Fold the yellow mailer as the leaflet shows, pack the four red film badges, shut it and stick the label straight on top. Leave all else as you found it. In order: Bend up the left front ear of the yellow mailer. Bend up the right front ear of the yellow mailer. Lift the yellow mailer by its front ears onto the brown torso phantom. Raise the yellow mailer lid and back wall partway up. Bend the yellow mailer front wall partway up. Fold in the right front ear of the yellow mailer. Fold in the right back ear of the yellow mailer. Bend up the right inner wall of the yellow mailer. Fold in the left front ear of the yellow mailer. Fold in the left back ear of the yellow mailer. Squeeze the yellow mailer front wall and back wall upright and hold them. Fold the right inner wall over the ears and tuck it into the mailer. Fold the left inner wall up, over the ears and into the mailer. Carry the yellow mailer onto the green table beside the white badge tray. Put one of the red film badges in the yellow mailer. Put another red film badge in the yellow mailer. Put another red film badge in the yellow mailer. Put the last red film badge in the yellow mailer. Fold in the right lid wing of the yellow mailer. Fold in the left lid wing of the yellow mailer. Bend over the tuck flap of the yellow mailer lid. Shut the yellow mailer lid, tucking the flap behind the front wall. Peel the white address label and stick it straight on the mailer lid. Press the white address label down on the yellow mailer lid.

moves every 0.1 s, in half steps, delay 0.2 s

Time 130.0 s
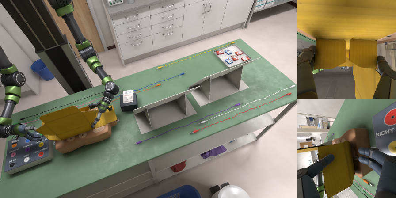C554 R314729360585552494448585490056t500463635i512536636m488536636e257688444 L382736395420550466536493407126t500584640i512421644m488419642e371689498

R535498521500502500500 Lt500501499i500499499m500501500
R559498536500504500500 Lm500501500
R579496546
R583492544
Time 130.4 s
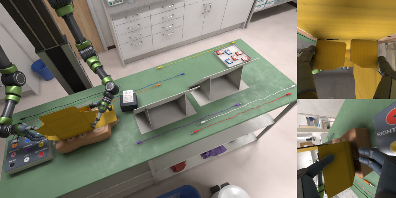C554 R317729361585552494448585490056t500463635i512536636m488536636e258689447 L382736395420550466536493407126t500586638i512420643m488417641e371689498

R577490538 Lt500498501m500503501
R563490528
R547492521 Lm500504502
R532494513 L498498500t500497502m500504502
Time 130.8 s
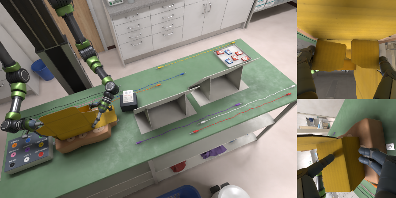C554 R331728368585552493447584491056t500463635i512536636m488536636e260691453 L383736395420550466536493407126t500587637i512420642m488416640e371689498

R518496509 Lt500496502
Lm500505502
Rm500498500
Lt500496502m500506503
